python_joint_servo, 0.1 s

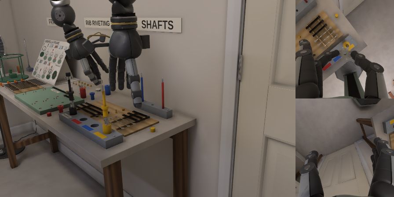R joints -39 133 22 112 -55 21 52, 483 -374 274, 0 0 -100, 0 100 0, 126, tips 0 -75 145, 23 74 147, 0 74 147, -23 74 147. L joints 105 6 -109 117 -68 -17 -92, 456 -50 236, 36 -13 -92, -36 -93 -1, 26, tips 0 24 145, 23 -86 142, 0 -20 146, -23 -84 142. Torso joints 833. Base. Camera 325 -989 465, 30 90 -32, 94 -33 -4
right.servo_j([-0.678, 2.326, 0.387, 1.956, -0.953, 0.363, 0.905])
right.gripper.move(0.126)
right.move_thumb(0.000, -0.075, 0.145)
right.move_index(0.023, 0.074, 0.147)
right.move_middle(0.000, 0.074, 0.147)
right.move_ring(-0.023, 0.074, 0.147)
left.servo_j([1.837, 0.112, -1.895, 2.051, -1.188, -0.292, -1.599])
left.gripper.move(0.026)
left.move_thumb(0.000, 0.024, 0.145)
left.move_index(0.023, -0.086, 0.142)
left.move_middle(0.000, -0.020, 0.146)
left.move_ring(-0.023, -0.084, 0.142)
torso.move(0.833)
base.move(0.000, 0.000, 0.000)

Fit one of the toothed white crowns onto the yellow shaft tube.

left.servo_j([1.835, 0.105, -1.894, 2.032, -1.185, -0.287, -1.611])
left.gripper.move(0.011)
left.move_thumb(0.000, 0.018, 0.144)
left.move_index(0.023, -0.090, 0.139)
left.move_middle(0.000, -0.012, 0.144)
left.move_ring(-0.023, -0.083, 0.143)
